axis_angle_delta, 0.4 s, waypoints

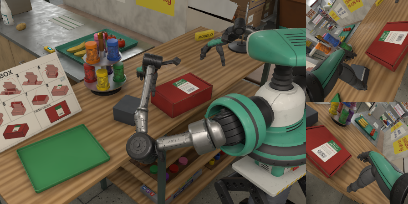R 534 -176 1075, -1 1 -100, 95 32 -1, 96, tips 15 -12 123, 21 106 124, 4 107 125, -13 106 122, -28 104 102. L 521 200 1072, 8 -3 -100, -93 37 -8, 96, tips 15 12 123, 21 -106 124, 4 -106 126, -13 -106 121, -28 -104 102. Base. Camera -465 850 1820, 68 -46 -58, -56 -83 -1

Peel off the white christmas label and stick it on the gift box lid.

right position: 0.0 0.0 0.0; thumb: 0.0 0.0 0.0; index: 0.0 0.0 0.0; middle: 0.0 0.0 0.0; ring: 0.0 0.0 0.0; little: 0.0 0.0 0.0
left position: -0.2 0.0 0.1; thumb: 0.0 0.0 0.0; index: 0.0 0.0 0.0; middle: 0.0 0.0 0.0; ring: 0.0 0.0 0.0; little: 0.0 0.0 0.0
base: 0.0 0.0 0.0
